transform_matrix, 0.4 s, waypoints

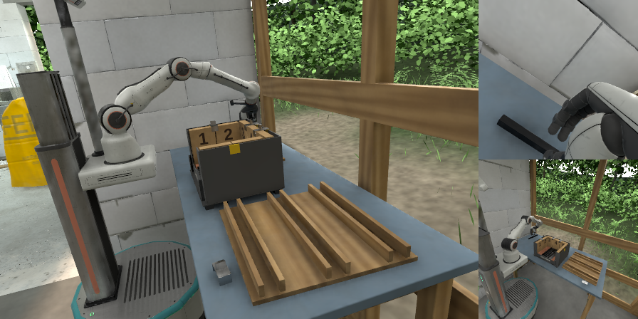R 717 333 56, 0 0 -100, 5 100 0, 26, tips 22 43 177, 33 90 178, 9 90 178, -14 57 94, -30 56 84. Base. Camera 270 -1323 475, 21 92 -32, 96 -26 -11
matrix: -0.999 0.049 -0.004 0.717 0.049 0.999 0.003 0.333 0.004 0.003 -1.000 0.056; gripper: 0.026; thumb: 0.022 0.043 0.177; index: 0.033 0.090 0.178; middle: 0.009 0.090 0.178; ring: -0.014 0.057 0.094; little: -0.030 0.056 0.084
base: 0.000 0.000 0.000

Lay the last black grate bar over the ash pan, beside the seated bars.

matrix: -0.999 0.049 -0.002 0.717 0.049 0.999 0.006 0.334 0.003 0.006 -1.000 0.027; gripper: 0.014; thumb: 0.021 0.049 0.177; index: 0.033 0.084 0.178; middle: 0.009 0.084 0.178
